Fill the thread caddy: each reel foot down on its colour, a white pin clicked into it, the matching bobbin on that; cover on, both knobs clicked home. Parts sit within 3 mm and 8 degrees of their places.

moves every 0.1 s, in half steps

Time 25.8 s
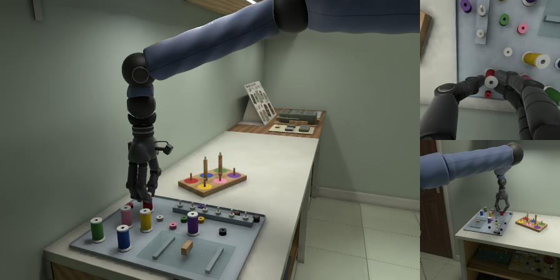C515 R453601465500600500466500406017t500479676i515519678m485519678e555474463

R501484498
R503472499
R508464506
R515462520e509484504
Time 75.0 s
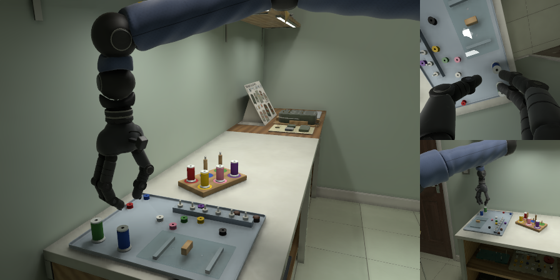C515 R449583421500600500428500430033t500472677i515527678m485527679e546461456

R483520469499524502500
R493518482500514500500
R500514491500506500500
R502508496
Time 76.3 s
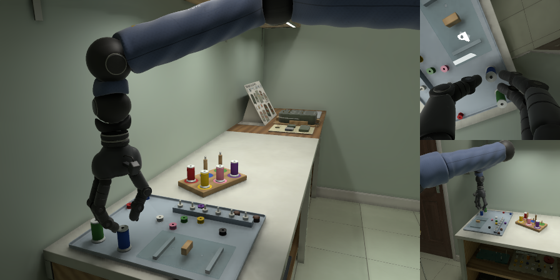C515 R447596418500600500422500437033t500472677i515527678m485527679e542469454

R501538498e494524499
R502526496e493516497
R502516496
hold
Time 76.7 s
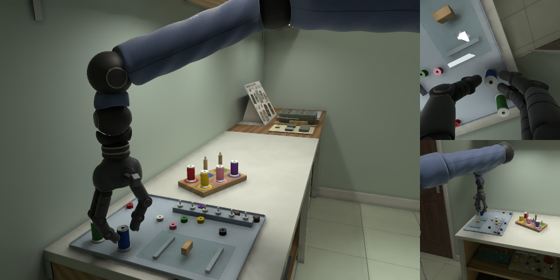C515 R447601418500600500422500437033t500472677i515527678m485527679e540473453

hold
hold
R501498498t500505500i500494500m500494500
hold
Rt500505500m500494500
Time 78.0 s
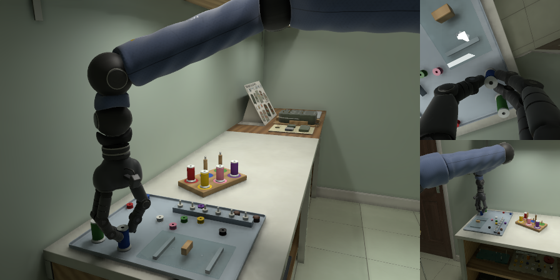C515 R447602418500600500422500437016t500479676i515519678m485518678e541473454

hold
hold
R501484498
R503472499t500509497i500493498m500493498
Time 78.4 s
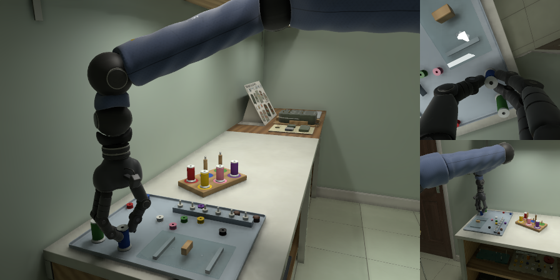C515 R447601418500600500422500437016t500479676i515519678m485518678e541473454

R506464507500508500500
R511466516500516500500
R516462533500520500500
R523456547500524500500e534482522
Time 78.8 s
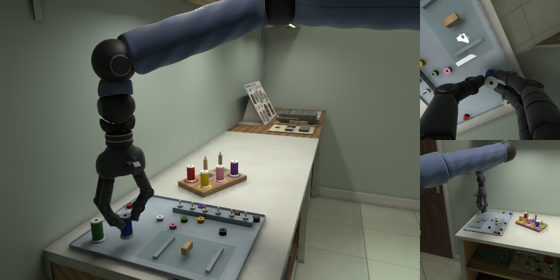C515 R449595420500600500418500443016t500479676i515519678m485518678e545470456

R533450565500528500500
R537446575500528500500
R542448584500528500500
R542448588500530500500t500510497i500492497m500492497e556470527
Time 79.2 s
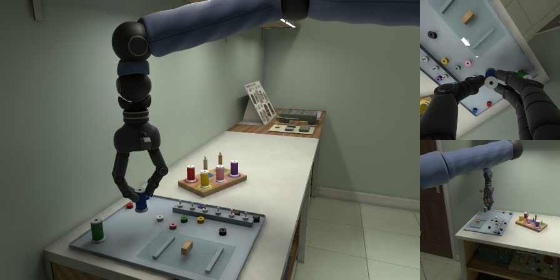C515 R456584437499600499407499462016t500479676i515519678m485518678e557466464

R544450589501530498500e551454518
R542450588501528498500e549462517
R544454589501528498500
R545458592501528498500t500511496i500491497
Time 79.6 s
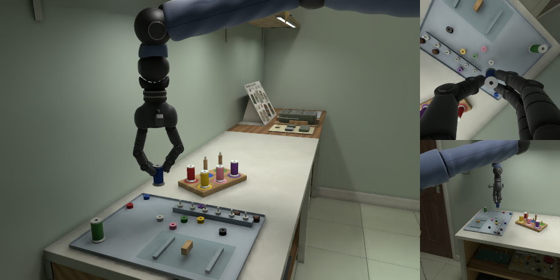C515 R465574456500600499402499483016t500480676i515519678m485518678e570458468

R544462594503528499500m500491497
R546464594503528499500e547498518
R545466592500528500500e546494516
R545468592500528500500
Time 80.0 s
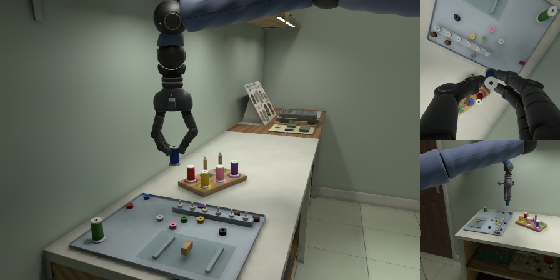C515 R475568476499600499400499503016t500480676i515518678m485518678e581457473

R548474595503530499500
R545478596503530499500
R545486596501530498500e525508509
R547494597501532498500e521508507
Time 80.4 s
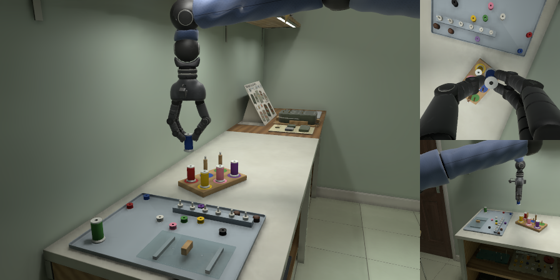C515 R484564497500600499403500525016t500480676i515518678m485517678e589458476

R546504594503532499500e516516507
R546518590503532499500e509528508
R540536579502530501500e503532508
R531550564502528501500
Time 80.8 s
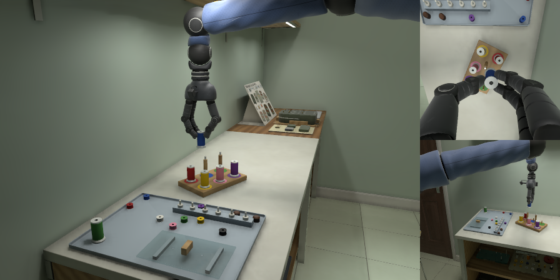C515 R493568516500600499411500546016t500480676i515518678m485517678e593462478

R524562545502522501500
R516566529503518499500
R508558512503512499500
R503548503502508501500
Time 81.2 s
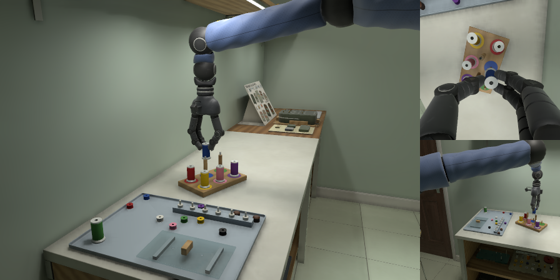C515 R497582524501600499418501558016t500480676i515518678m485517678e592469479

R503530497
R503518497
R502506496
R502502496
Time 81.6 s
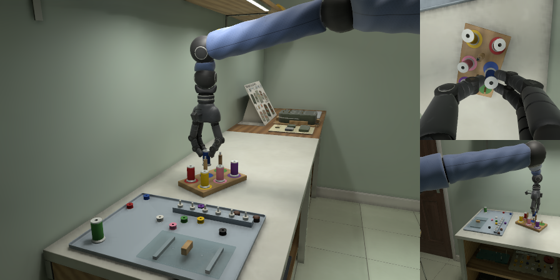C515 R497587524500600500419500559016t500480676i515518678m485517678e593472479

hold
hold
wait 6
R501498498
R501500498
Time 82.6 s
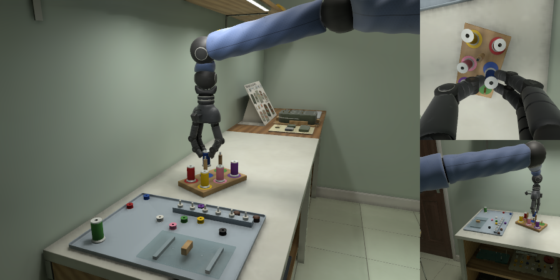C515 R497588524500600500419500559016t500480676i515518678m485517678e593472479

R502502496
R502502496
R502504496e488502497
R500504496
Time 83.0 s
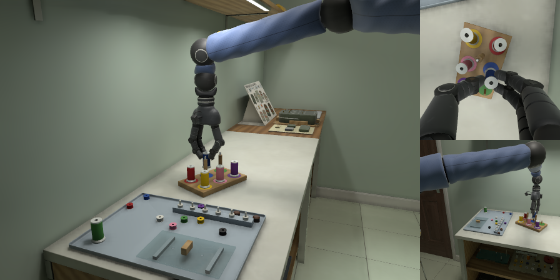C515 R497589524500600500419500559016t500480676i515518678m485517678e592473479

R500504496
R502506496
R503508499
R501508498
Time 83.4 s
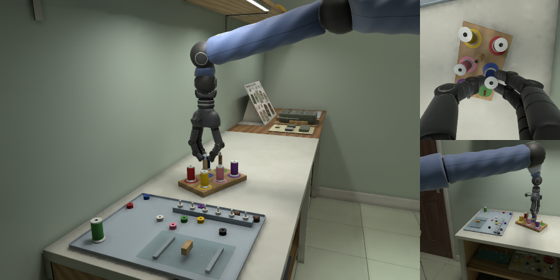C515 R497591524500600500419500559016t500480676i515518678m485517678e592473479

R502506496
R502504496
R502504496
R502506496
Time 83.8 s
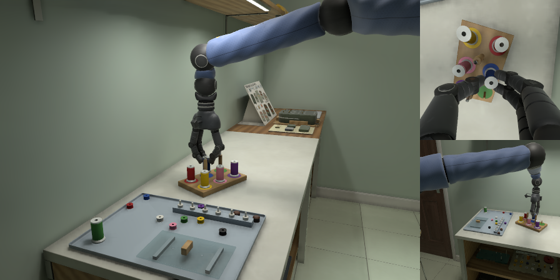C515 R497594524500600500419500559016t500480676i515518678m485517678e592474479

R502508496
R501508498
R501508498
R502506496
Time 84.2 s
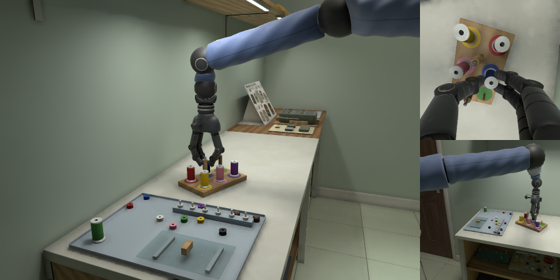C515 R497596524500600500419500559016t500480676i515518678m485517678e591475479

R502506496
R502506496
R502504496
hold
R502496496
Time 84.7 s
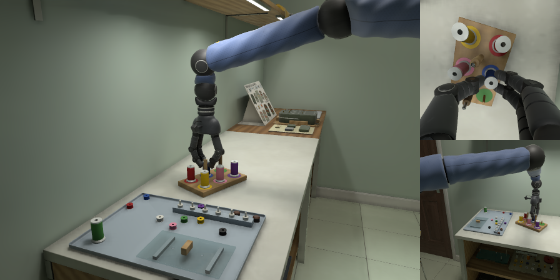C515 R497597524500600500419500559016t500480676i515518678m485517678e591476479

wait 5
Rt500506498i500496499m500495499
Rt500501500i500499500m500499500
Rt500499500i500501500m500501500
Rt500497500i500503500m500503500
Rt500496500i500504500m500504500
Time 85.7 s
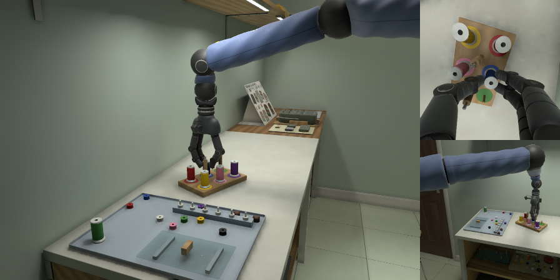C515 R497597524500600500419500559020t500477677i515520678m485520678e591476479

Rt500494500i500506500m500507500
R501496498t500496500i500505500
hold
hold
hold
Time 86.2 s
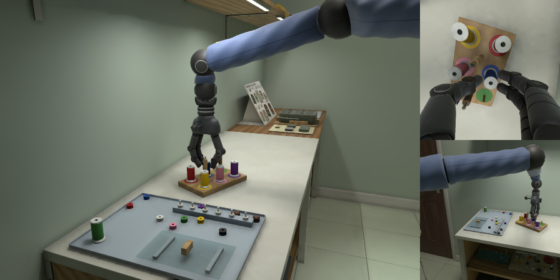C515 R497597524500600500419500559031t500473677i515526678m485526678e591476479

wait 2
R502482496
R502468496
R499448493
R496436489t500499500i500501500m500501500
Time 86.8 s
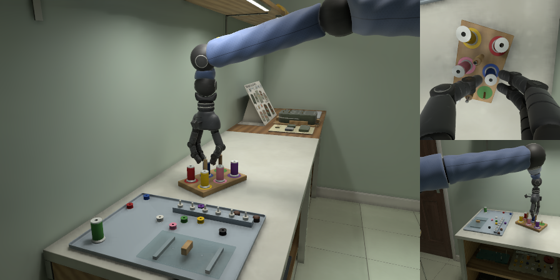C515 R497594524500600500419500559031t500473677i515526678m485526678e592474479

R485428474
R473428457
R458436436e466472487
R449446423e459474484
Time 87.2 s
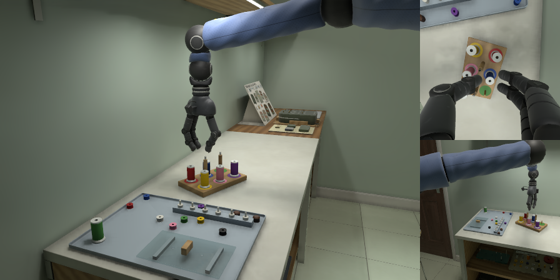C515 R491578516499600500419500559032t500472677i515527678m485527678e591468478

R440460413e451484483
R439470410e448478479
R440482408e441468474
R439486405e441478474
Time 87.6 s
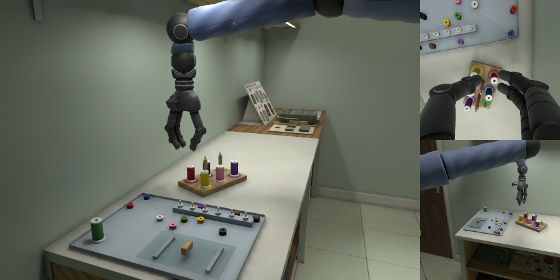C515 R480573500500600500419500559033t500472677i515527678m485527678e582462474

R437490405e441494476
R439496405e441502476
R438500407e437508474
R437502405e436508472
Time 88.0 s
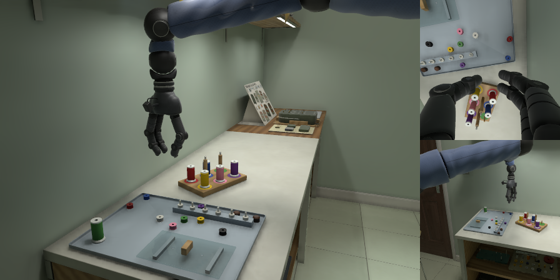C515 R465572479500600500419500559033t500472677i515527678m485527678e570460469

R437504405e433508468
R437508405e432510466
R438510407e433512464
R440512408499498502500e431516463
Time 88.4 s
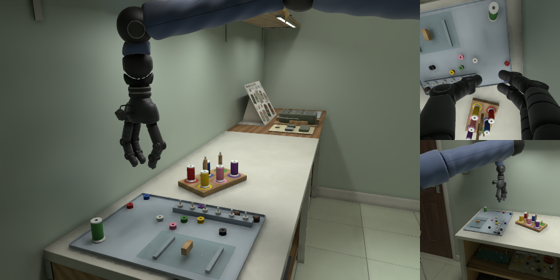C515 R451574460500600500419500559033t500472677i515527678m485527678e557460462

R440516408e430520461
R439518410e430520456
R440520408e426518450
R444522414
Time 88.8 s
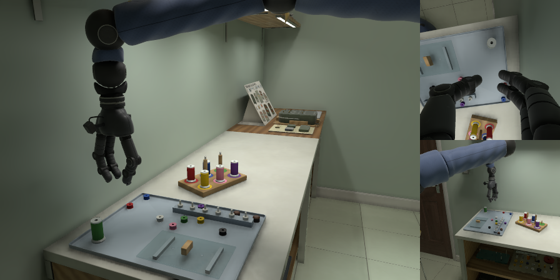C515 R438578441500600500419500558033t500472677i515527678m485527678e543463453

R451522424
R461522439
R474520456
R483518473
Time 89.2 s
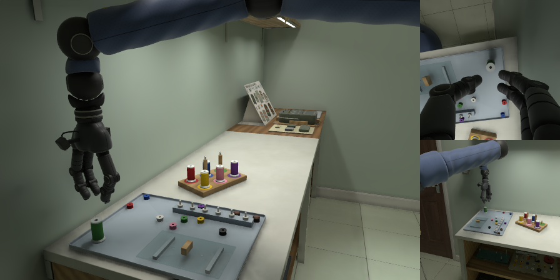C515 R430583429500600500419501558033t500472677i515527678m485527678e533467446

R492516483
R499514493
R503510499
R503504499
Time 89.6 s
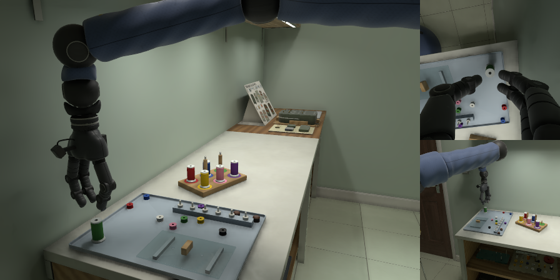C515 R428587427500600500419500558033t500472677i515527678m485527678e531469445

hold
hold
hold
R502508496
R502520496
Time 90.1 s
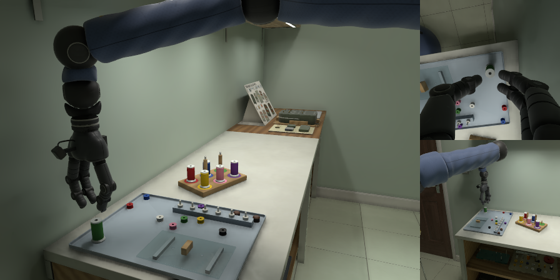C515 R428588427500600499419500558033t500472677i515527678m485527678e531470445

R503534497e490520493
R503540497
R502540496
R502536496
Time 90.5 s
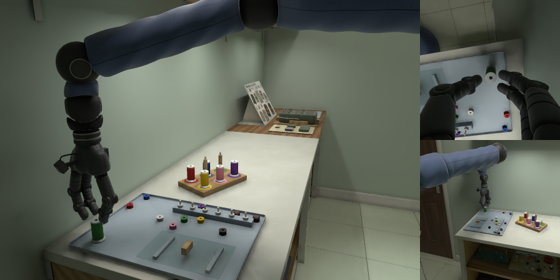C515 R429596427500600499419500558033t500472677i515527678m485527678e530474445

R502528496
R502518496
hold
hold
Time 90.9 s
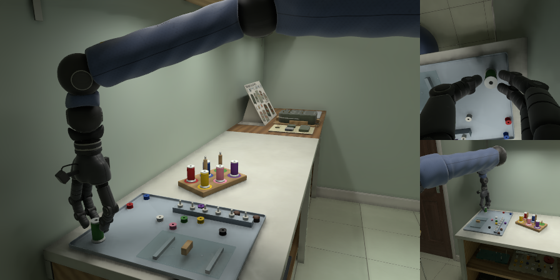C515 R428602427500600499419500558033t500472677i515527678m485527678e530477445

hold
Rt500505500i500495500m500494500
hold
Rt500505500i500495500m500494500
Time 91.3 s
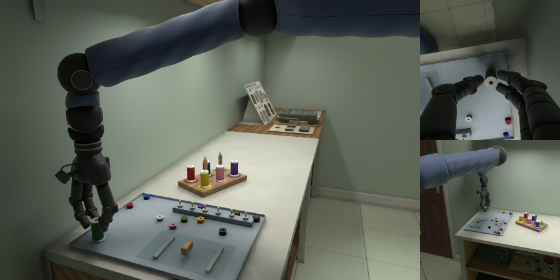C515 R428601426500600499419500558024t500476677i515523678m485522678e530477445

Rt500505500i500495500m500494500
Rt500505500i500495500m500494500
Rt500505500i500495500m500494500
Rt500501500i500499500m500498500
Rt500505498i500497499m500496498
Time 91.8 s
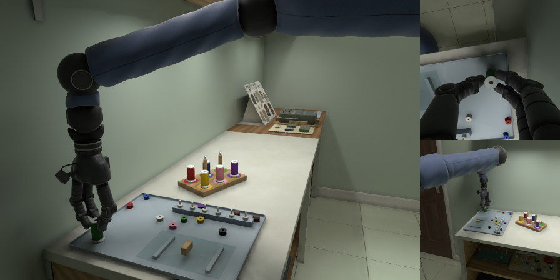C515 R428601426500600499419500558017t500479677i515519679m485518679e530477445

Rt500509496i500493497m500493496
R501498498t500512495i500491496m500490496
hold
Rt500511496i500491497
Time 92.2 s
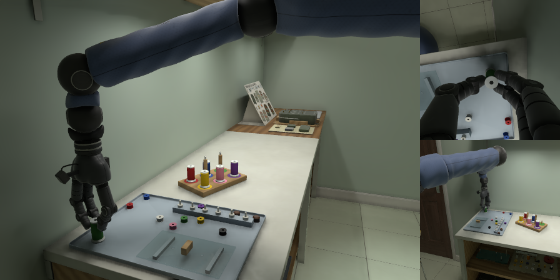C515 R428601427500600499419500558015t500481676i515518678m485517678e530477445

hold
hold
R502484496
R503472499
R508464506
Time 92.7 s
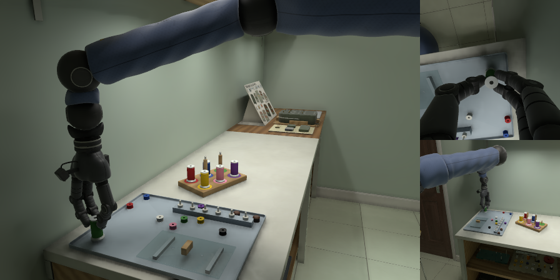C515 R428599427500600500419500558015t500481676i515518678m485517678e530476445

R515466515500498500500
R527462534e524478519
R538458547
R549454563
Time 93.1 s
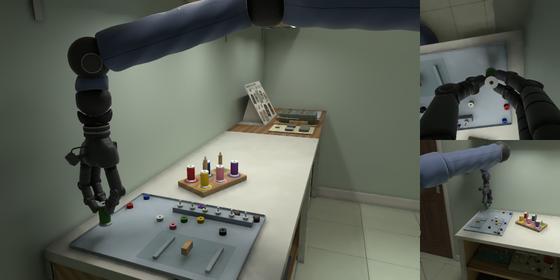C515 R432593432499600500418500557015t500481676i515518678m485517678e536471450

R557450573501498498500
R561450579e559474539
R562452582501498498500e562474538
R565456581e563478536
